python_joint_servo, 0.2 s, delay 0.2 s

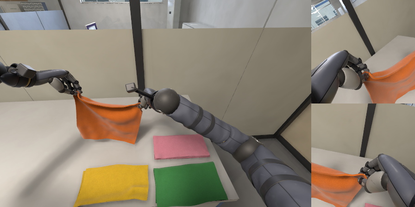R joints 62 15 -57 110 24 -85 83, 563 68 1091, 23 48 -85, 97 -9 21, 0, tips 17 45 122, 22 59 126, 3 53 124, -12 50 121, -28 52 110. L joints 87 78 -68 109 90 -54 22, 553 317 1165, 21 -27 -94, -94 22 -28, 0, tips 18 -46 122, 25 -58 126, 4 -54 124, -12 -50 122, -28 -52 110. Torso joints 712. Base. Head 0 38. Camera 137 1 1437, 79 0 -62, 0 -100 0
right.servo_j([1.085, 0.258, -0.991, 1.927, 0.424, -1.486, 1.445])
right.gripper.move(0.000)
right.move_thumb(0.017, 0.045, 0.122)
right.move_index(0.022, 0.059, 0.126)
right.move_middle(0.003, 0.053, 0.124)
right.move_ring(-0.012, 0.050, 0.121)
right.move_little(-0.028, 0.052, 0.110)
left.servo_j([1.525, 1.360, -1.189, 1.900, 1.563, -0.951, 0.386])
left.gripper.move(0.000)
left.move_thumb(0.018, -0.046, 0.122)
left.move_index(0.025, -0.058, 0.126)
left.move_middle(0.004, -0.054, 0.124)
left.move_ring(-0.012, -0.050, 0.122)
left.move_little(-0.028, -0.052, 0.110)
torso.move(0.712)
base.move(0.000, 0.000, 0.000)
head.move(0.001, 0.662)

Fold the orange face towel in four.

right.servo_j([1.175, 0.243, -0.992, 1.901, 0.521, -1.529, 1.320])
right.move_thumb(0.019, 0.070, 0.109)
right.move_index(0.020, 0.039, 0.118)
right.move_middle(0.004, 0.046, 0.121)
right.move_little(-0.027, 0.053, 0.110)
left.servo_j([1.500, 1.419, -1.209, 2.023, 1.348, -0.968, 0.717])
left.move_thumb(0.019, -0.068, 0.109)
left.move_index(0.020, -0.038, 0.118)
left.move_middle(0.004, -0.049, 0.121)
left.move_ring(-0.013, -0.051, 0.121)
head.move(0.001, 0.665)
